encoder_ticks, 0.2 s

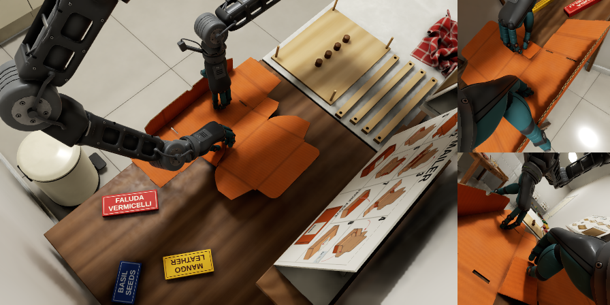R joints 8 56 -81 95 -36 28 28, 155 -139 50, 12 41 -90, -26 89 37, 12, tips 15 33 124, 21 60 125, 4 60 125, -12 61 122. L joints -19 13 -84 91 -37 -74 86, -25 -63 36, -32 3 -95, -94 11 32, 96, tips 15 12 123, 21 -103 125, 4 -107 125, -12 -105 122. Torso joints 599. Base. Camera 580 -443 1079, -34 27 -90, 53 84 5
2144,2690,1127,3129,1638,2362,2369,12,15,33,124,21,60,125,4,60,125,-12,61,122,1833,2196,1095,3081,1632,1203,3030,96,15,12,123,21,-103,125,4,-107,125,-12,-105,122,599,0,0,2048

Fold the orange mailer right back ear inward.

2144,2690,1127,3130,1638,2361,2369,12,14,34,124,21,60,125,4,60,125,-12,61,122,1833,2197,1099,3077,1650,1209,3023,96,14,10,124,21,-105,125,5,-102,127,-12,-105,122,598,0,0,2048
